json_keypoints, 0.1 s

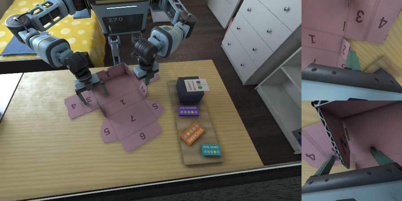R 608 -219 17, 31 11 -94, -32 95 0, 109. L 602 60 71, 0 0 -100, -33 94 0, 0. Base. Camera 1057 -25 653, -50 12 -86, 21 98 2
{"right": {"points": [570.1, -231.7, 130.4, 628.4, -280.2, 17.1, 586.9, -157.6, 17.2]}, "left": {"points": [602.5, 59.8, 191.5, 599.1, 69.5, 71.5, 605.8, 50.7, 71.4]}, "base": [0.0, 0.0, 0.000]}

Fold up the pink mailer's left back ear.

{"right": {"points": [571.7, -231.9, 117.2, 628.4, -280.4, 3.0, 586.6, -157.7, 3.6]}, "left": {"points": [609.4, 43.5, 192.5, 606.1, 52.9, 72.5, 612.8, 33.8, 72.5]}}
